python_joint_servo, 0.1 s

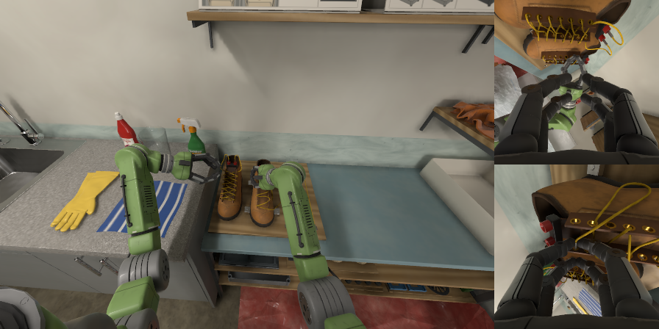R joints -14 0 51 70 39 -89 -152, 662 4 170, 63 37 -68, -71 -8 -70, 0, tips 18 -8 146, 18 8 146, -18 4 148, -18 -7 148. L joints 20 15 35 78 116 -132 -135, 595 156 264, 34 -82 -45, 83 4 56, 14, tips 18 15 147, 18 -15 146, -18 -15 146, -18 15 146. Torso joints 676. Base. Camera 116 15 730, 74 4 -67, 6 -100 1
right.servo_j([-0.238, -0.006, 0.895, 1.214, 0.678, -1.552, -2.645])
right.gripper.move(0.000)
right.move_thumb(0.018, -0.008, 0.146)
right.move_index(0.018, 0.008, 0.146)
right.move_middle(-0.018, 0.004, 0.148)
right.move_ring(-0.018, -0.007, 0.148)
left.servo_j([0.354, 0.257, 0.614, 1.368, 2.016, -2.312, -2.349])
left.gripper.move(0.014)
left.move_thumb(0.018, 0.015, 0.147)
left.move_index(0.018, -0.015, 0.146)
left.move_middle(-0.018, -0.015, 0.146)
left.move_ring(-0.018, 0.015, 0.146)
torso.move(0.676)
base.move(0.000, 0.000, 0.000)

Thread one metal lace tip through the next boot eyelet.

right.servo_j([-0.237, -0.005, 0.895, 1.213, 0.678, -1.552, -2.646])
right.move_thumb(0.018, -0.010, 0.145)
right.move_index(0.018, 0.009, 0.145)
right.move_middle(-0.018, 0.006, 0.145)
right.move_ring(-0.018, -0.007, 0.145)
left.gripper.move(0.015)
left.move_ring(-0.018, 0.014, 0.146)
